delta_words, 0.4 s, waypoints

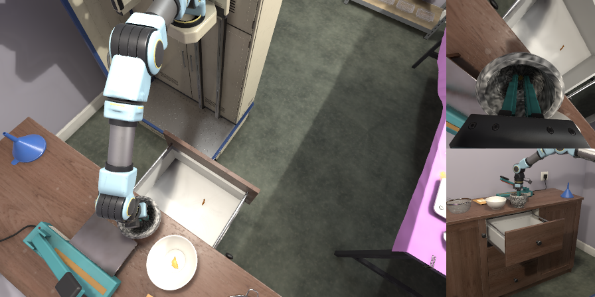R -224 827 107, 0 100 0, 99 0 17, 12. Camera 1665, 5 92 40, 100 -5 0

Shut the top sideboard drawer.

R left 1 up 6 cw 1 open 6
